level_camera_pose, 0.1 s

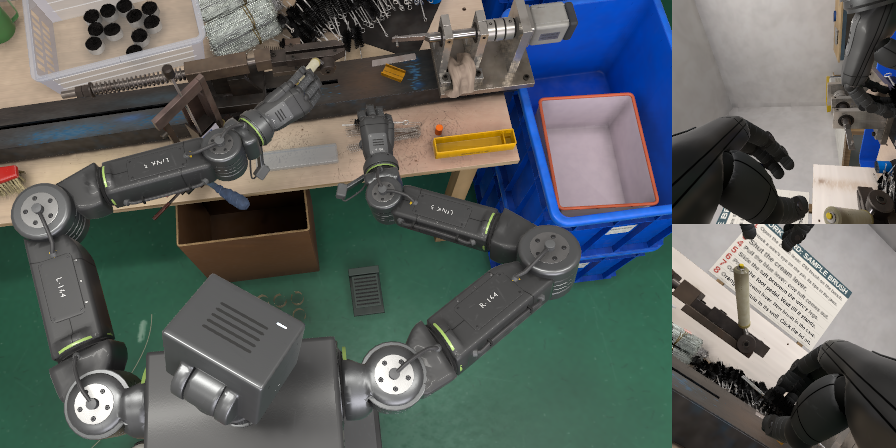R 11 1086 600, -14 71 69, -2 -70 72, 14, tips 13 25 104, 18 51 105, 3 51 105, -11 52 102, -24 47 92. L -97 959 603, 19 46 87, -87 48 -6, 26, tips 13 -20 104, 18 -59 105, 3 -59 105, -10 -59 102, -23 -61 92. Base. Camera 1983, -4 94 34, 100 4 0
R503772400486571569498430572014t500500500i500500500m500500500r500500500l500500500 L476740401519546587413548494026t500500500i500500500m500500500r500500500l500500500 B500500500

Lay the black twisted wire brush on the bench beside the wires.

R503780396488584553495446584000t501509498i500495499m500498499r500499500 L476740401519546587412548494026i500501500
